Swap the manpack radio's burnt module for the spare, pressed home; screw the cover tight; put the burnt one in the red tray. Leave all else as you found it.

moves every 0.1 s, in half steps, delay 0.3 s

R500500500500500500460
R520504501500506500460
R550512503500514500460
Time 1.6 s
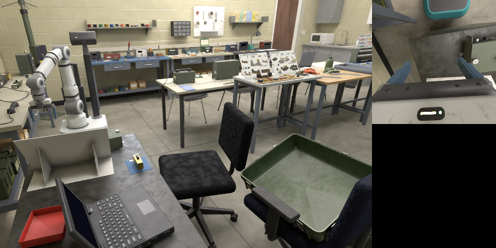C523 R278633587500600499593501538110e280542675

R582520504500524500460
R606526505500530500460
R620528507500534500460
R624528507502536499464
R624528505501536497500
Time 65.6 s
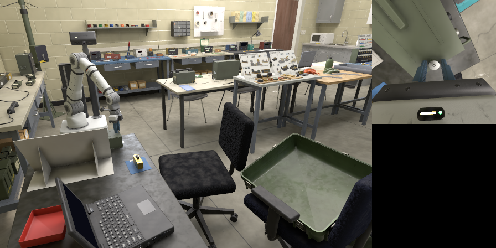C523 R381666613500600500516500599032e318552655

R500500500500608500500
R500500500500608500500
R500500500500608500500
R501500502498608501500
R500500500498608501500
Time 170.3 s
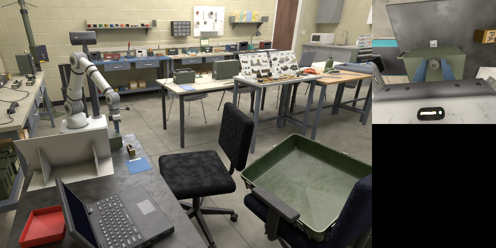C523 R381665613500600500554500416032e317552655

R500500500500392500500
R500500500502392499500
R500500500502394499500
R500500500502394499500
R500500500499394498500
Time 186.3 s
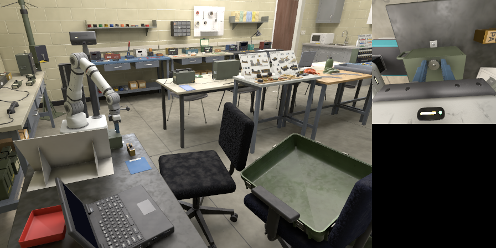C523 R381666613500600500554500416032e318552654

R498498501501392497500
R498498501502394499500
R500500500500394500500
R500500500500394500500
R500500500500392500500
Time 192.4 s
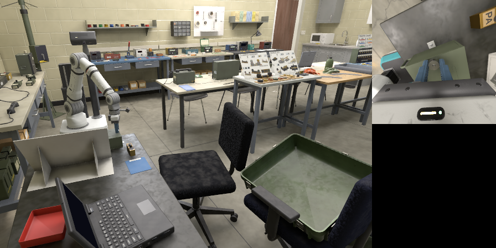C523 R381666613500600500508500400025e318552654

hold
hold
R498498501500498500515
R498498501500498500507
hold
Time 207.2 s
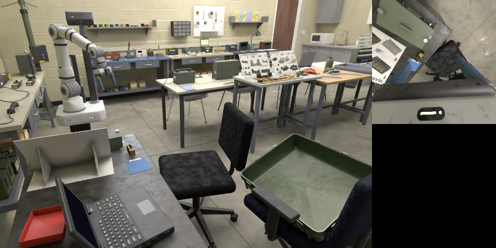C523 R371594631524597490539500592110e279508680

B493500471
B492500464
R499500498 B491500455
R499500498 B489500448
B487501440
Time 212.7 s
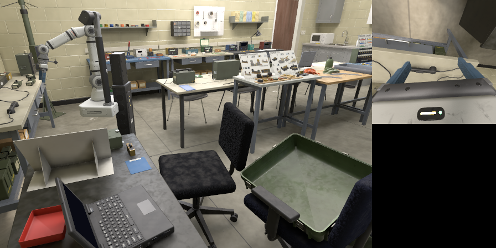C523 R224594689480597483565500424110e308508750

B468500528
B466499530
B464499532
B461499535
R502498499 B458498535
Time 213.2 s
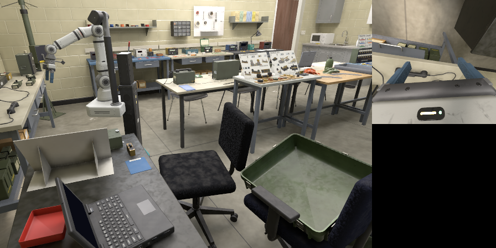C523 R242594684481597482569500427110e321508749

B456498538
B454498539
B451497539
B450497541
B448496541
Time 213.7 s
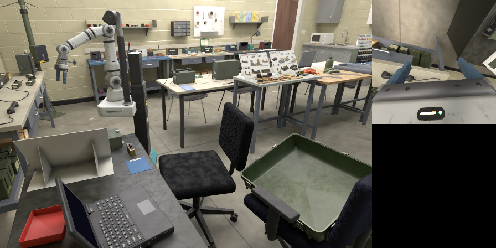C523 R269594677483597481574500433110e342508748

B446496542
B444495541
B443495542
B441495541
B440495540
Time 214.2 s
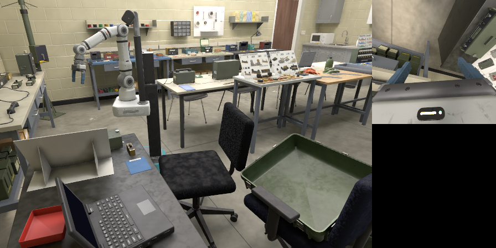C523 R304594671485597479581500441110e369508749

B439495539
R499502498 B438495538
B437495536
B437495536
B436495535
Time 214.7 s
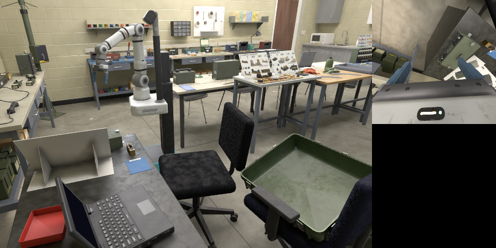C523 R345594668488597477588500452110e400508754

B437496532
B436496532
B436495533
B436495533
B437495533
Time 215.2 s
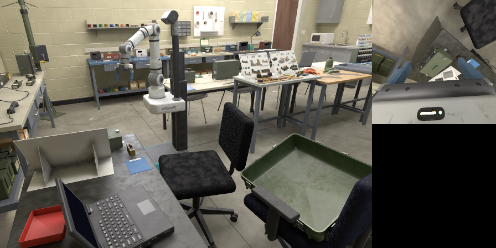C523 R389594671491597476593500464110e432508763

B438495532
B439495533
B439495532
B440495532
B441495530
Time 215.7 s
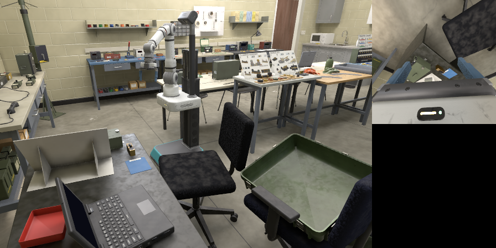C523 R431594680493597475597500475110e462508776

B442495530
B443495529
B445495528
B447495527
B449495525
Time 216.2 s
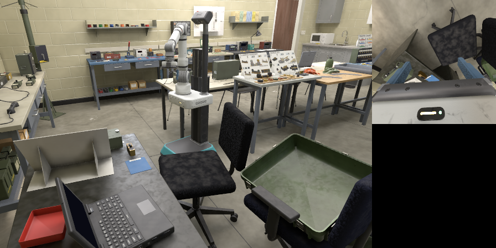C523 R470594692496597474599500487110e490508792

B451495524
R498500501 B453495524
B454495522
B456495519
B459495518
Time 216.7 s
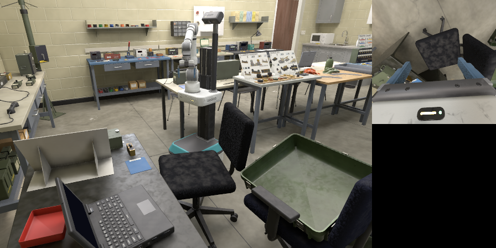C523 R502594707499597474600500497110e512508808

B461495516
B464495513
B467496511
B469496509
B472496507
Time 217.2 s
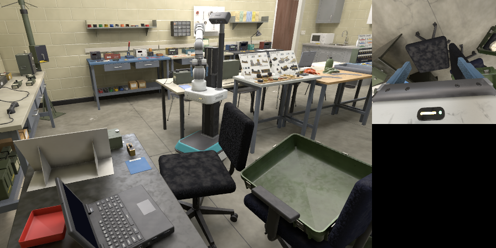C523 R527594721501597474600500505110e529508823

B475496506
B478496505
B481496505
B484496504
B487495504
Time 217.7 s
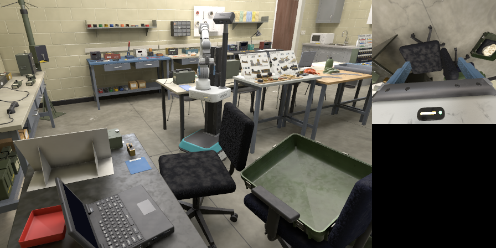C523 R542594731503597474599500510110e539508833

B490495504
B493495504
hold
hold
R502502495 B500500500
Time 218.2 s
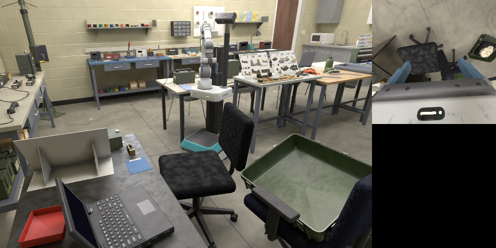C523 R547594735503597474599500512110e544508839

R512508470498500501500
R522518439499498503500
R536526412497498503500
R543530392495496504500
R547534385495496504500
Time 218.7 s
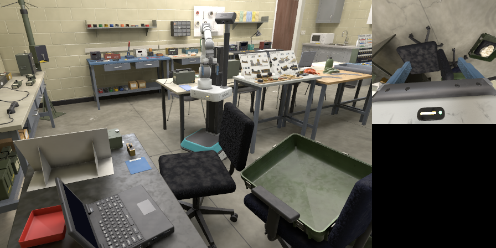C523 R548595731503596474599500512110e544508836

R546534383495496504500
R547534385495498504500
R546532383495498504500
R548534382494496502500
R546534383492496503500
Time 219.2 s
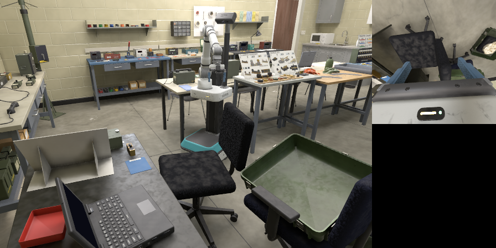C523 R560604703500596471599505515110e548512809

R546534383493496505500
R546534383493496505500
R544538383495498504500
R541544391495498504500
R529570412
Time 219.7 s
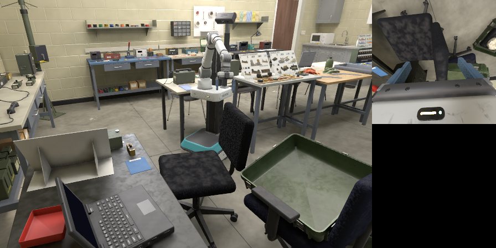C523 R572613673497595467598509518110e555526781

R514596439496498501500
R499602468
R491592488
R489576498
R489560500
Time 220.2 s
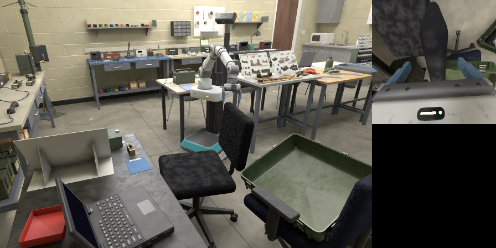C523 R580631651495594465597512519110e562548759

R496536500
hold
hold
hold
R498500501498500501460
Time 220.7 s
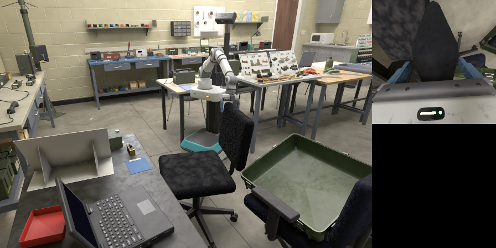C523 R578647650495593465597512519110e562555754

R498500501498500501460
R501498502500500500460
R502498499500500500460
R500500500500500500460
R500500500500500500460
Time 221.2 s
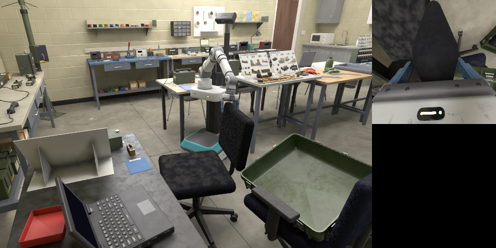C523 R578647650495593464597512519099e562555755

R500500500500500500460
R493498498500500500460
R491498499500500500490
R491498499501502502490
R492498496499502503490
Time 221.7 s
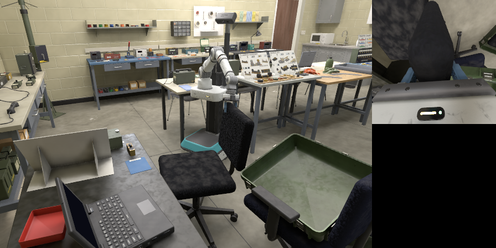C523 R579647650496593464597512519066e562555755

hold
hold
hold
hold
hold
R513498512
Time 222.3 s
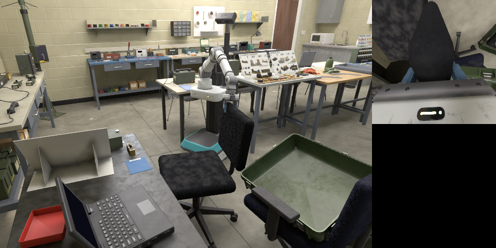C523 R579647650497594465598511519065e562555755

R531498527
R552498543
R566498550
R566498550
R561498550
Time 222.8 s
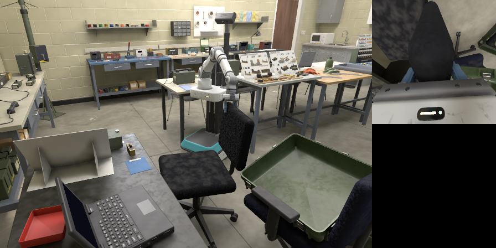C523 R580647652497593464597511520065e563553756

R569498553
R580498560
R592498570
R598498575
R598498575
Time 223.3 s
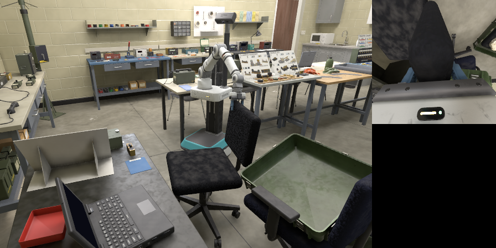C523 R595647663496593464598511518065e570547762

R597498573
R597498573
R598498575
R600498574
R598498575
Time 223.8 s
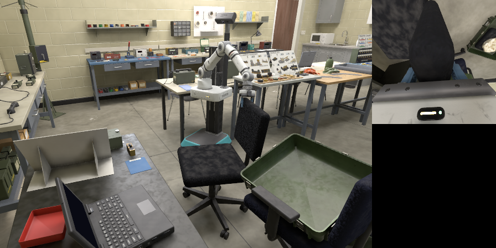C523 R617647680496593464598511515065e581543771

R597498573
R597498573
R597498573
R600498574
R598498575
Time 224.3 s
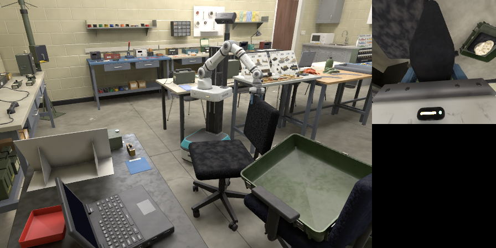C523 R641647698495593464598511515066e593542780

R598498575
R597498573
R595498573
R598498575
R595498573
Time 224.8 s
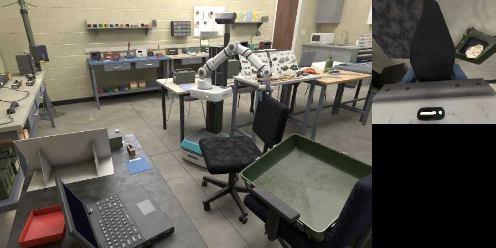C523 R664647716495593464598511515066e604545788

R589498567
R578498561
R566498552
R557498545
R551498541
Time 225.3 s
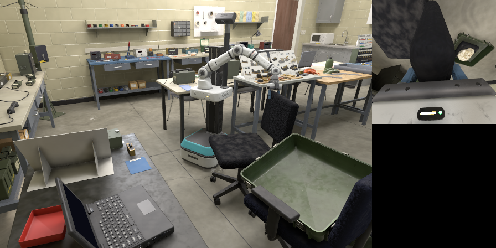C523 R687647733495593464598511516066e616552796

R546498536
R531498525
hold
hold
R499498498
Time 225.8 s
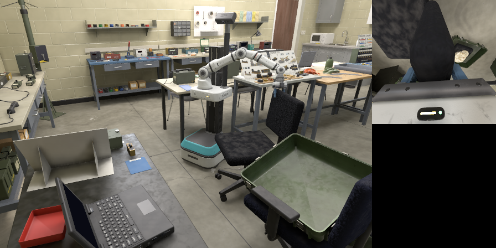C523 R701647744496593464598511516066e624560801

hold
R499498498501496502540
R499498498501496502540
R499498498501496502540
R498500501501498502533
hold
